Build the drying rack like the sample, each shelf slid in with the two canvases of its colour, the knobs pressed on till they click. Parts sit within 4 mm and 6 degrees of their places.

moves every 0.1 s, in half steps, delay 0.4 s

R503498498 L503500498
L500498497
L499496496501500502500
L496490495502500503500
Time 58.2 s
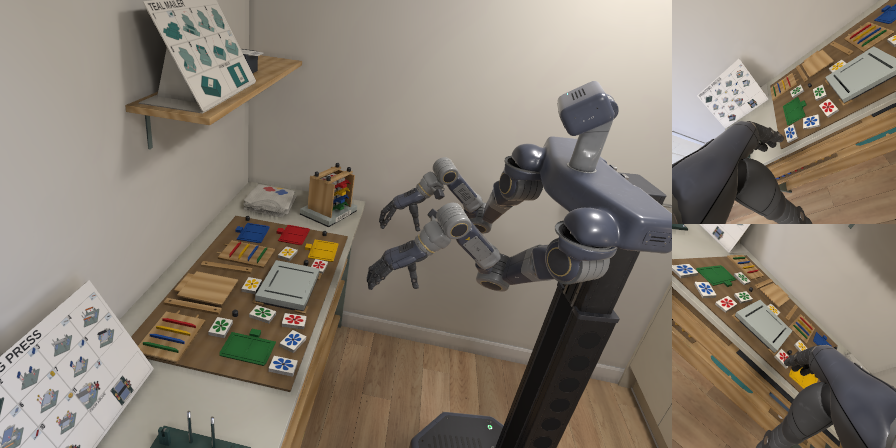C529 R571691602500600500400500504096t515488623i521606624m504606625r487607622l472604602e648691631 L554683509500600500600500496096t515512623i521394624m504394625r487393622l472396602e630683532

L491484491502502506500e486500495
L489476488503502510500e480502490
L487470485504502512500e476502490
L483466483503502515500e472500488
L479458481503504518500e467500485
L479452478502504520500e461500481
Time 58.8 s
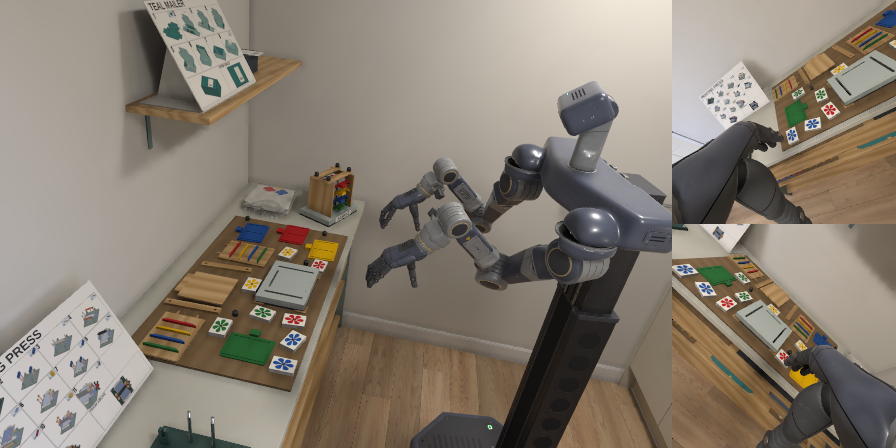C529 R571691602500600500400500504096t515488623i521606624m504606625r487607622l472604602e648691631 L553681509498600501600502495096t515512623i521394624m504394625r487393622l472396602e628683531

L480446472504506522500e456500477
L480440470500506524500e453498472
L481436467497506527500e452498468
L485432466496508528500e450500462
L489428464494510529500e448500456
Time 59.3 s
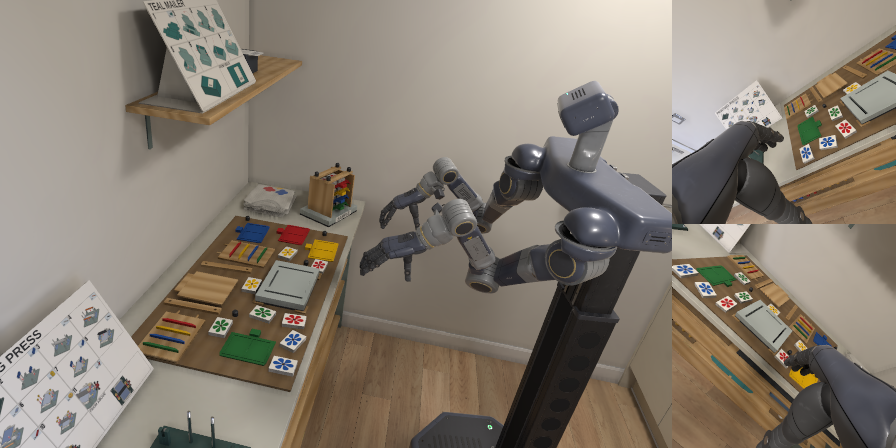C529 R571691602500600500400500504096t515488623i521606624m504606625r487607622l472604602e648691631 L547671505483598504598517493096t515512623i521394624m504394625r487393622l472396602e620683528

L493426463491510531500e451500449
L497426462486510532500e452500444
L505426462482510533500e453500438
L511430465477512534500e455500431
L516434468474512532500e460500425
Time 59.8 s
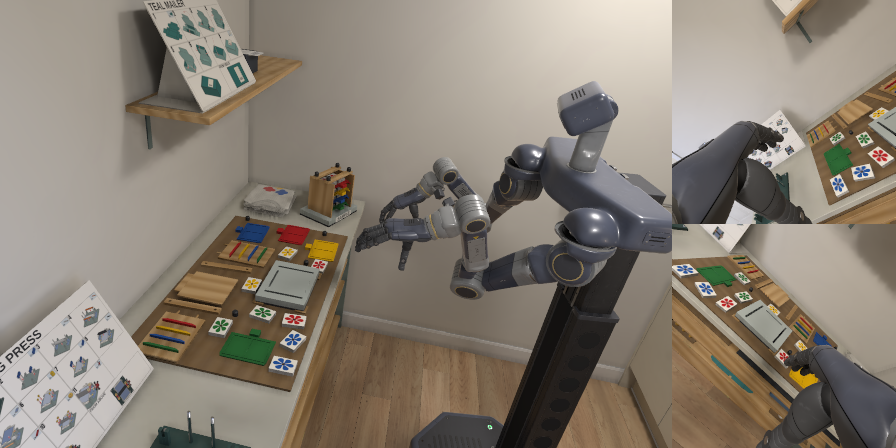C529 R571691602500600500400500504096t515488623i521606624m504606625r487607622l472604602e648691631 L540651495457590502589543483096t515512623i521394624m504394625r487393622l472396602e604682515

L520440473468512528500e464498420
L525448477464514526500e469498414
L530458483459516525500e476498409
L536470501441524521500e478490405
L538488522417534516500e482480400
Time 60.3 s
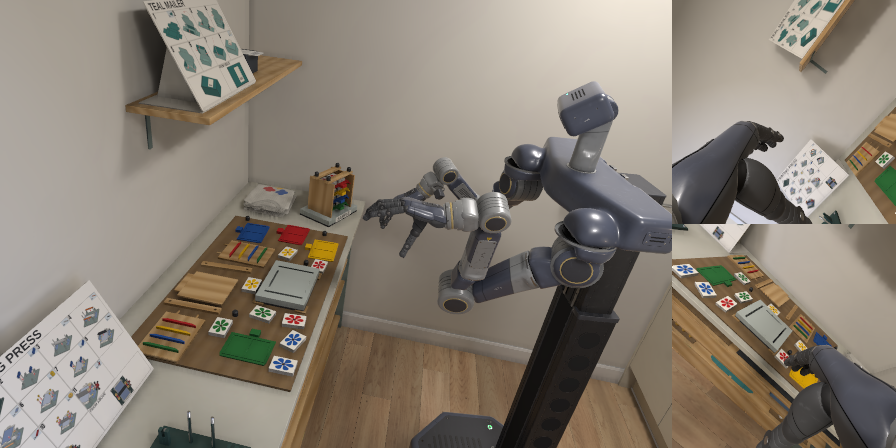C529 R571691602500600500400500504096t515488623i521606624m504606625r487607622l472604602e648691631 L541633487434575492572560466096t515512623i521394624m504394625r487393622l472396602e594682500

L526504523416536507500e488476398
L502510506445528496500e498478398
L482514489472520488500e509480397
L476520478484514482500e520482394
L482528471489512478500e530480399
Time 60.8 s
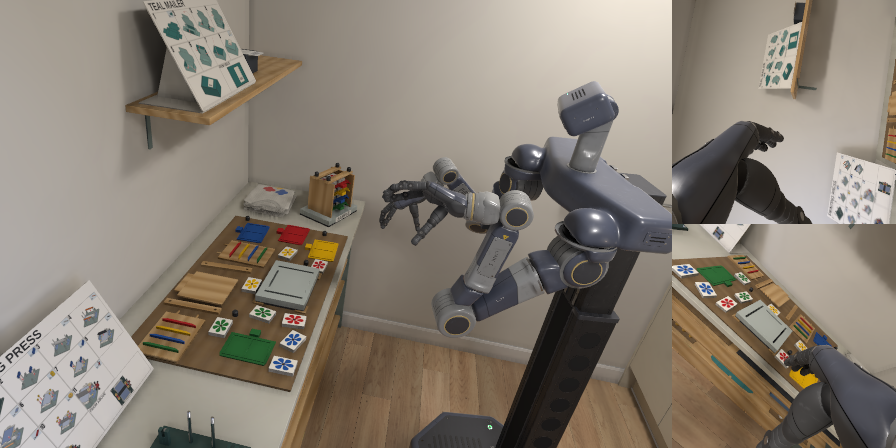C529 R571691602500600500400500504096t515488623i521606624m504606625r487607622l472604602e648691631 L548622485417550475548543424096t515512623i521394624m504394625r487393622l472396602e587679475

R502498499 L489534464494510475500e540482402
L495540459499508471500e546482407
L500542456502506469500e554480414
L505544449505504466500e560480419
L510544446508500467500e565480426
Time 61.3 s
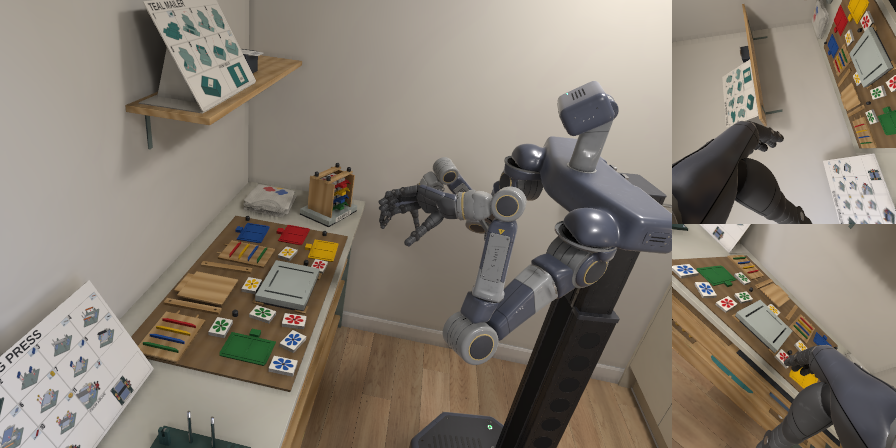C529 R571691602500600500400500504096t515488623i521606624m504606625r487607622l472604602e648691631 L545628483418551475535511407096t515512623i521394624m504394625r487393622l472396602e590673447

L516542444514496468500e571482434
L522538445516494468500e572482443
L526534444519492469500e574482449
L527530446522490472500e574482456
L528526447523490474500e572482463
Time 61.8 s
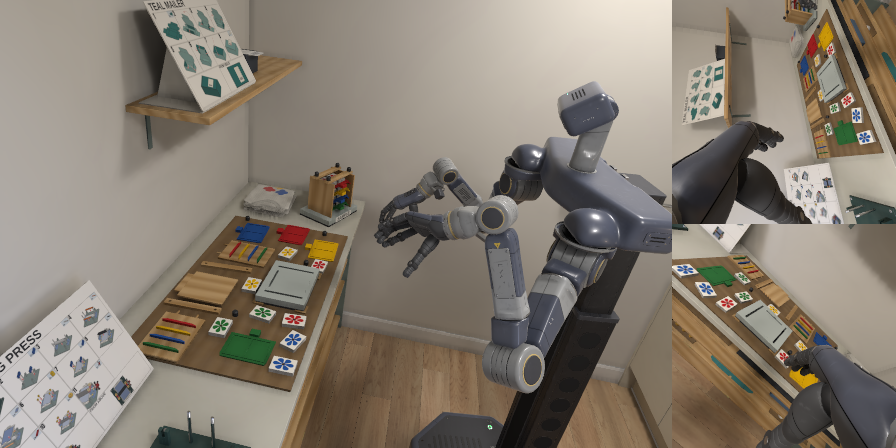C529 R571691602500600500400500504096t515488623i521606624m504606625r487607622l472604602e648691631 L546642469438576481533503406096t515512623i521394624m504394625r487393622l472396602e609666420

L531522450522488476500e568482471
L530518453522486479500e564482476
L527514456523486481500e560484481
L527510458523486484500e557484486
L526506464519486486500e552486490
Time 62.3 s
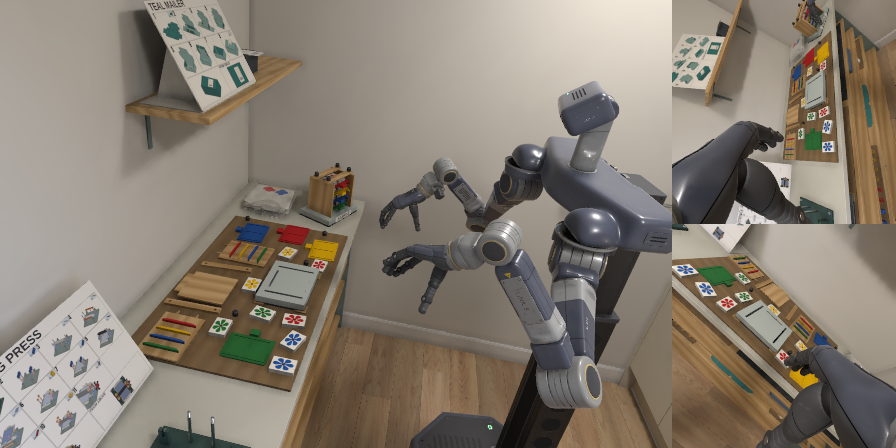C529 R571691602500600500400500504096t515488623i521606624m504606625r487607622l472604602e648691631 L553651456460591492542510410096t515512623i521394624m504394625r487393622l472396602e626662410

L525506467518486487500e544488493
L522504472517488490500e541490495
L518502477514490492500e535490497
L515500479511492495500e526492498
L512500486508494497500e522496499
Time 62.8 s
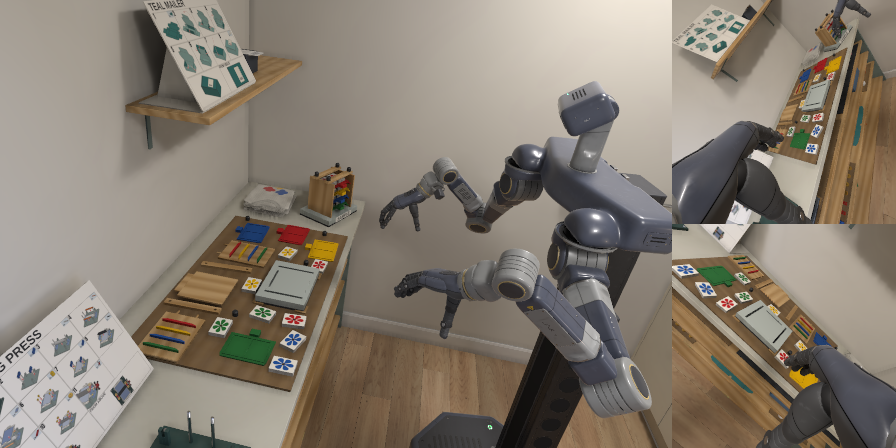C529 R571691602500600500400500504096t515488623i521606624m504606625r487607622l472604602e648691631 L561655443478597509557520421096t515512623i521394624m504394625r487393622l472396602e645658405

L509500491505496496500
L505500496503498498500
hold
hold
hold
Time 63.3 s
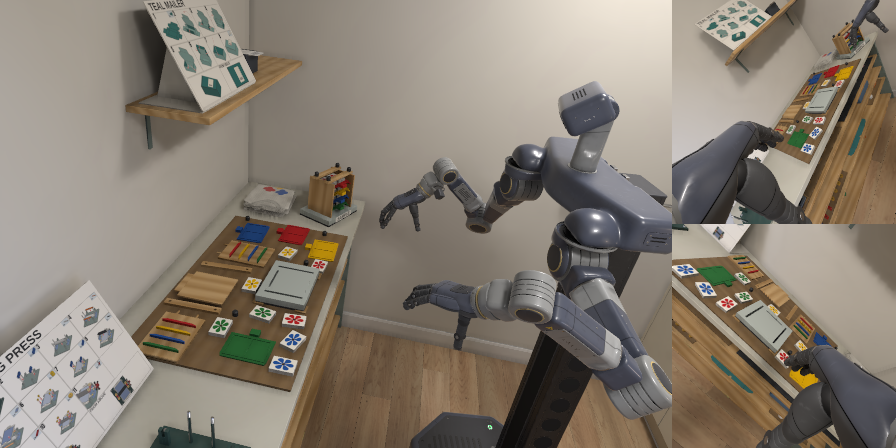C529 R571691602500600500400500504096t515488623i521606624m504606625r487607622l472604602e648691631 L565656438482597518564525428096t515512623i521394624m504394625r487393622l472396602e651656405

hold
L504498502
L505496504
hold
L503498500
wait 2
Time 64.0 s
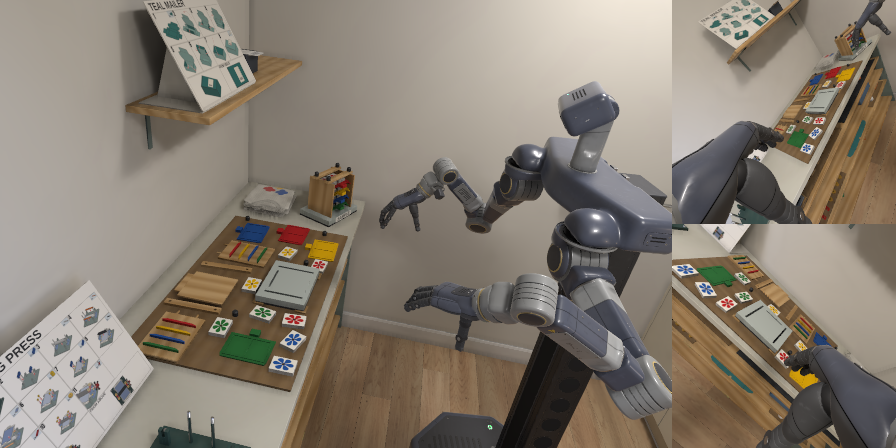C529 R571691602500600500400500504096t515488623i521606624m504606625r487607622l472604602e648691631 L565656438483597519565526429096t515512623i521394624m504394625r487393622l472396602e652656405

hold
Ri501500500r500495501
Rm501500500r500472499l501485506
Ri502500500m502500500r501440477l505454502
Rm502500500r502443452l507438477
Rr505469448l506455454
Rr502494470l504484459
Rr500499493l500499480
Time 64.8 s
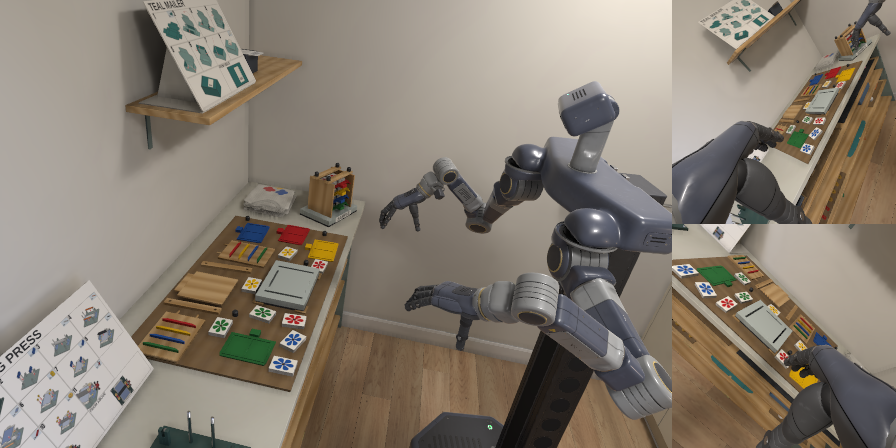C529 R571691602500600500400500504096t515488623i522605624m504606625r487596623l472601604e648691631 L565656438483597519565526429096t515512623i521394624m504394625r487393622l472396602e652656405

Rr500500498l501500497
Rr500500497l501500497 B501501500
B506503498
Rr500500499l500500498 B515507496
B524512494
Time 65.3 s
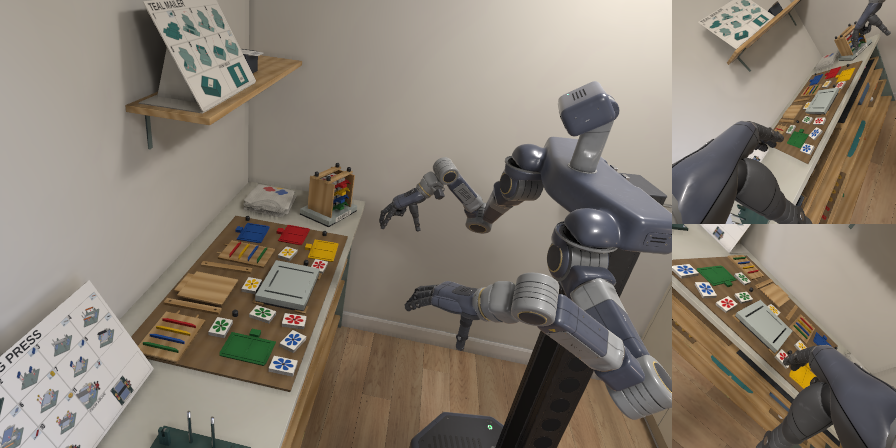C529 R571691602500600500400500504096t515488623i523606624m506606625r490540569l478539562e648691631 L565656438483597519565526429096t515512623i521394624m504394625r487393622l472396602e652656405

B532516492
Rl500501500 B539520490
B545523488
B550525487
B555527486
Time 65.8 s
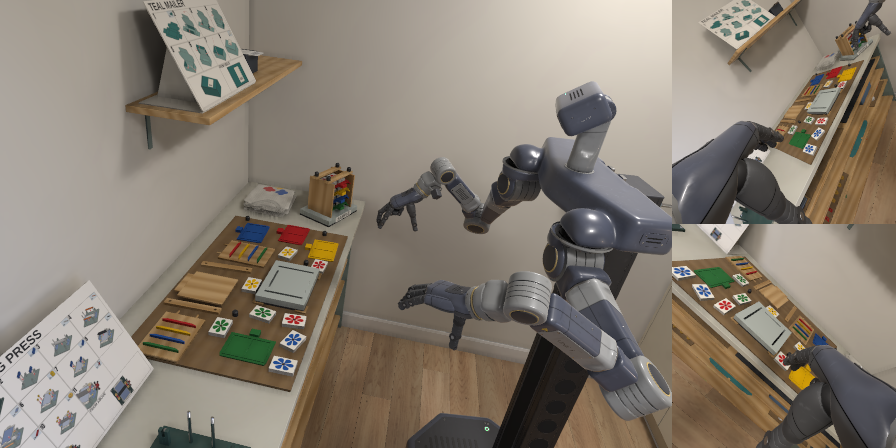C529 R567691601500600500400500505096t515488623i523606624m506606625r490540566l479538560e643691629 L560655437483597519564526428096t515512623i521394624m504394625r487393622l472396602e645656402

B558528485
B559529485
B559529485
B559529485
B557528485
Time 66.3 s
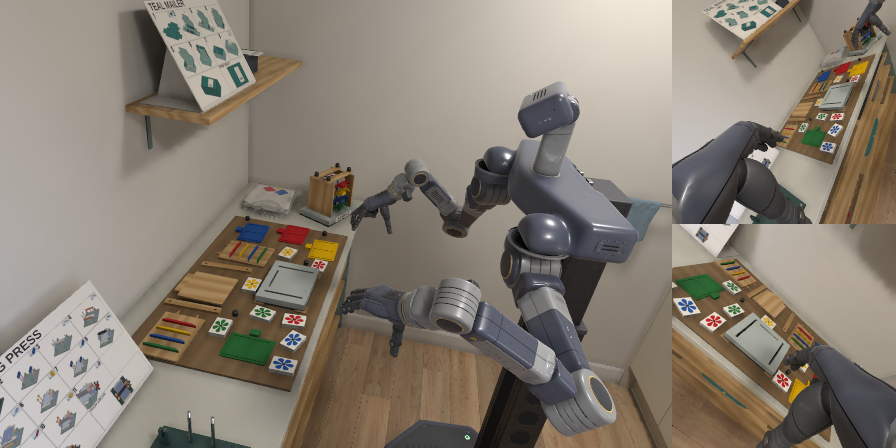C529 R544691594500600500400500510096t515488623i523606624m506606625r490540566l478539560e621691618 L529655430484597520561526425096t515512623i521394624m504394625r487393622l472396602e613656392

B553526486
R504500502 B548524488
B542521489
B535518491
B528514493
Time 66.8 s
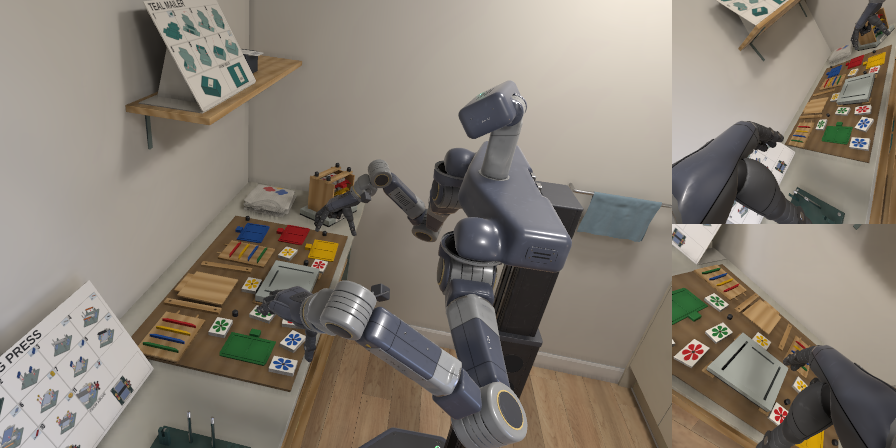C529 R514691587500600500401500516096t515488623i523606624m506606625r490540566l478539560e594691607 L490656424485597521557526422096t515512623i521394624m504394625r487393622l472396602e572656382

B520510495
B511506497
hold
hold
hold
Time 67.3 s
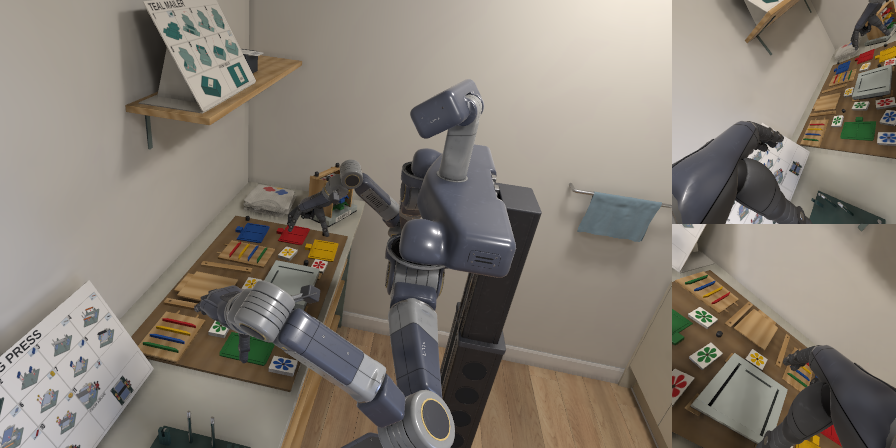C529 R493691583500600500402501520096t515488623i523606624m506606625r490540566l478539560e573691600 L462656421486597522554526420096t515512623i521394624m504394625r487393622l472396602e542656375

L501500502
hold
hold
hold
hold
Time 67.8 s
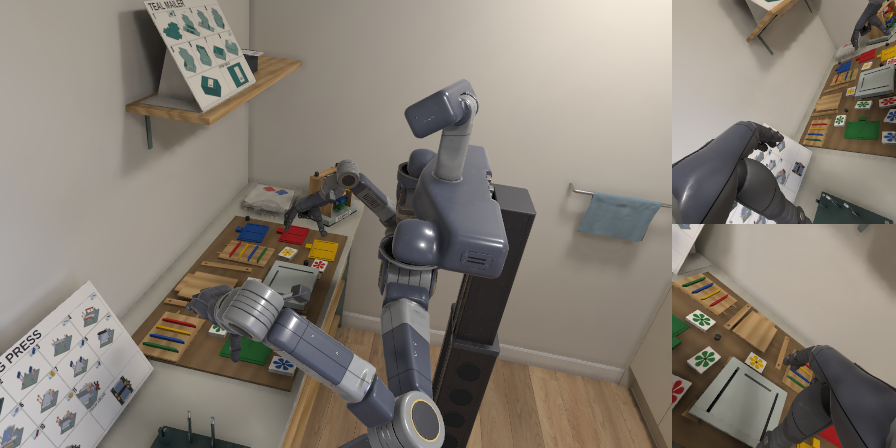C529 R493691583500600500402500520096t515488623i523606624m506606625r490540566l478539560e572691599 L461655422486597522553526419096t515512623i521394624m504394625r487393622l472396602e541656375

hold
hold
R501502502 L501502502
R500510500e498510501 L500510500e498510501
R503524500e498524501 L503522500e499524498
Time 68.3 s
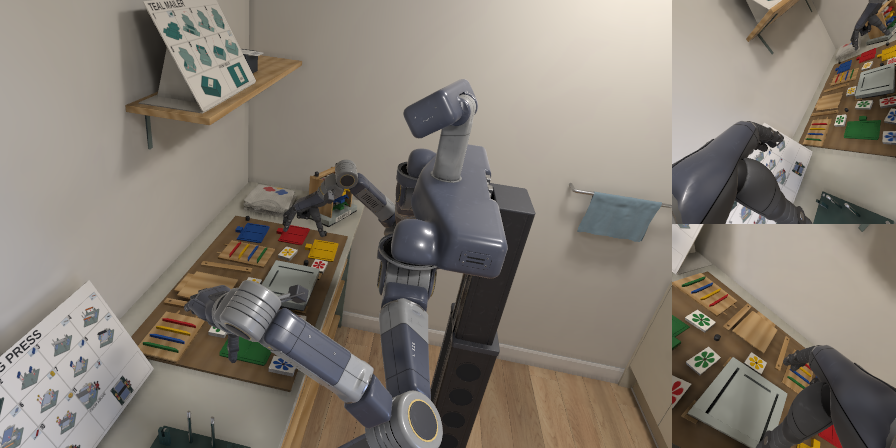C529 R492691583500600500402500520096t515488623i523606624m506606625r490540566l478539560e572691599 L460656422486597522553526419096t515512623i521394624m504394625r487393622l472396602e541656375

R503538500e498538501 L503536500e500538500
R503546500e502546496 L503546500e500546500
R503552500e506550491 L503552500e501550502
R503548500e504546495 L503546500e501546502
R503544500e502542499 L503542500e500544500
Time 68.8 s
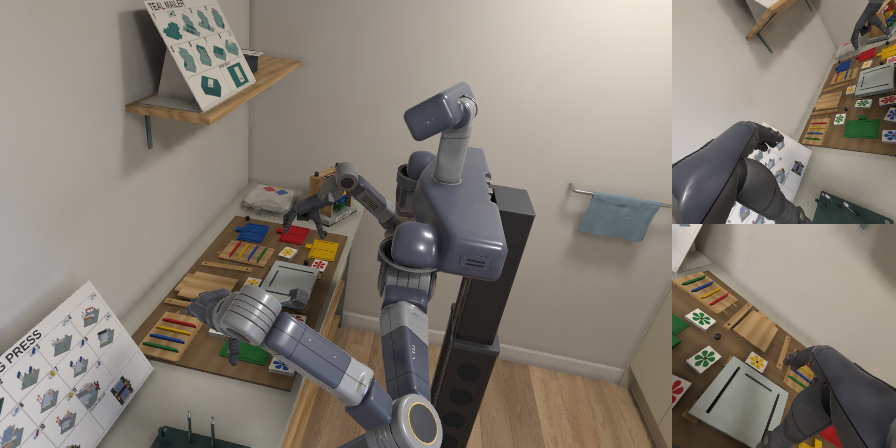C529 R492695583500600500402500520096t515488623i523606624m506606625r490540566l478539560e572696599 L460660422486597522553526419096t515512623i521394624m504394625r487393622l472396602e541661375

R501540502e498540501 L503540500e498542501
R501538502e498540501 L503538500e497540500
R503536500e497538502 L501536502e497536500
R503538500e498538501 L501536502e499538498
R503538500e498540501 L503538500e500540500
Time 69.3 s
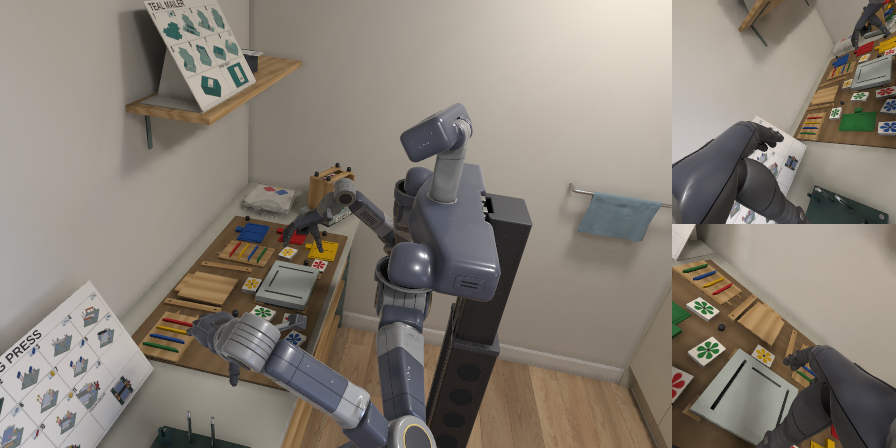C529 R492707583500600500402500520096t515488623i523606624m506606625r490540566l478539560e573707598 L460672421486597522553526419096t515512623i521394624m504394625r487393622l472396602e541672376

R503540500e498540501 L503538500e500540500
R503534500e495536506 L503534500e499536498
R503522500e491526511 L503522500e496526498
hold
hold
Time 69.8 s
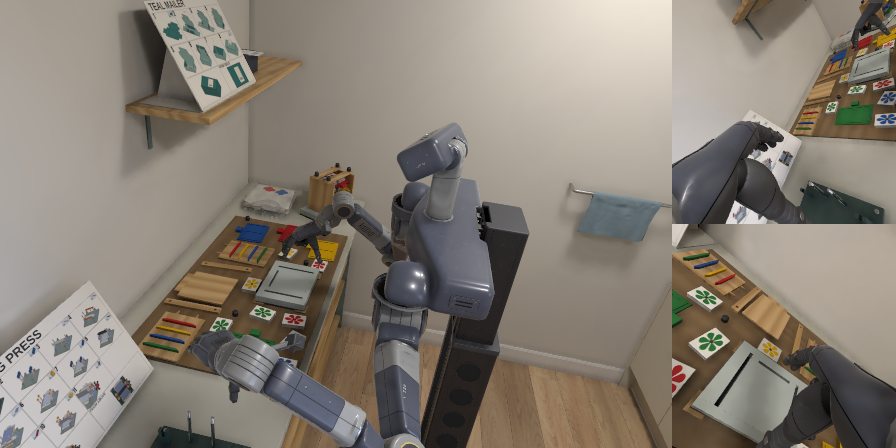C529 R492718583500600500402500520096t515488623i523606624m506606625r490540566l478539560e573718598 L460683422486597522553526419096t515512623i521394624m504394625r487393622l472396602e541683376

hold
hold
hold
R489508488500502500500t500505501i500492501m500495500
R477516472500504500500t500511501m500489500
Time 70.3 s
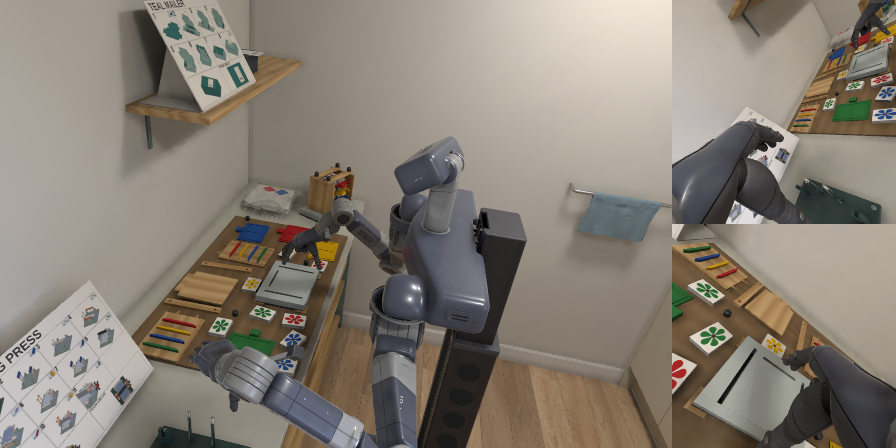C529 R492723583500600500402500520096t515488623i523606624m506606625r490540566l478539560e572723600 L460687422486597522553526419096t515512623i521394624m504394625r487393622l472396602e541688375

R462522454500506500500t500508501i501493500m500495500
R450528442500508500500t500505500i501497500m500495500
R445532434501510502500t500504501i500497501
R443534432501510502500t500511501i499494501m500494500r500500498l501500498e433500487
R442534431500510500500t500499500i500499500m500499500r499500500l501500500e429498485
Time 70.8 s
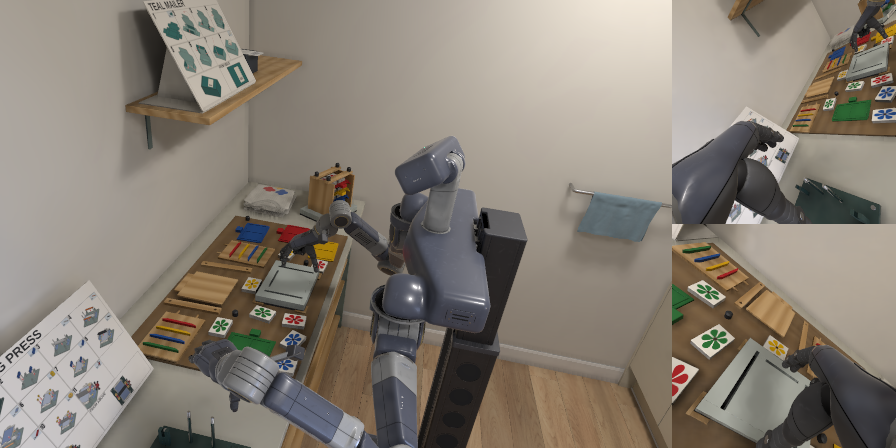C529 R490725580501600500402501521091t515493624i523599625m506601625r490540566l478539560e569724599 L460688422486597522553526419096t515512623i521394624m504394625r487393622l472396602e541688375

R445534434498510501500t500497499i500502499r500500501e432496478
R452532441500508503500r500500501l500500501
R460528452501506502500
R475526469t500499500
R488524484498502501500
